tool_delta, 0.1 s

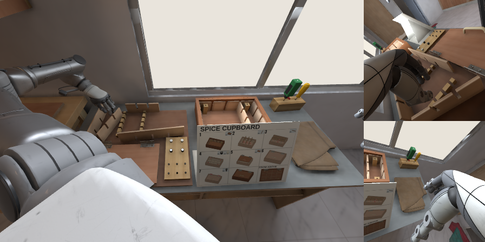R 478 292 236, 0 100 0, 65 0 76, 104, tips 9 -10 133, 25 112 135, 7 113 135, -11 113 131. L -402 544 554, 11 99 -3, -94 11 31, 24, tips 15 -30 134, 26 -71 135, 7 -71 135, -11 -43 71. Base. Head 41 48. Camera 698, 0 75 67, 100 0 0

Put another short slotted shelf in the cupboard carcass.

R500501499500500500500 L506520520500500501501t500500500m500499500r500500500 B500500500
